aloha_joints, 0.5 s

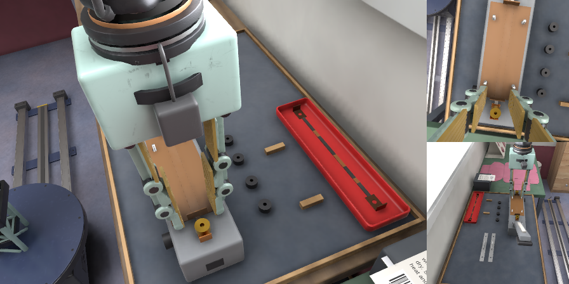R joints 44 45 105 0 30 -134, 584 -529 880, 0 0 -100, 100 1 0, 42. Torso joints 150. Camera 562 -781 1245, 16 67 -72, 94 -33 -11
[0.762, 0.790, 1.831, -0.002, 0.523, -2.340, 0.24, 0.150]

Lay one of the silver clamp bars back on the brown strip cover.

[0.735, 0.764, 1.793, -0.003, 0.587, -2.313, 0.10, 0.150]
